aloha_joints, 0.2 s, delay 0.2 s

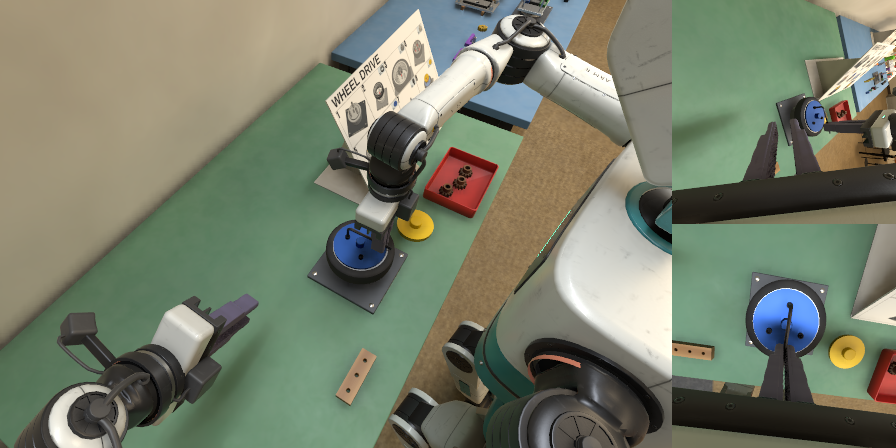R joints 98 2 -90 94 -82 91 80, 367 58 128, 0 -3 -100, 21 -98 3, 4. L joints 93 93 -83 105 -48 74 16, 410 328 213, 24 -69 -69, 0 -71 71, 20. Torso joints 334. Base. Camera 173 391 730, 39 -42 -82, -74 -68 0
[1.619, 1.620, -1.455, 1.838, -0.834, 1.292, 0.281, 0.15, 1.718, 0.042, -1.569, 1.649, -1.424, 1.595, 1.397, 0.03, 0.334, 0.000, 0.000, 0.000]

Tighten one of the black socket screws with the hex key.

[1.617, 1.620, -1.457, 1.831, -0.830, 1.294, 0.273, 0.15, 1.727, -0.059, -1.583, 1.528, -1.414, 1.559, 1.815, 0.00, 0.334, 0.000, 0.000, 0.000]
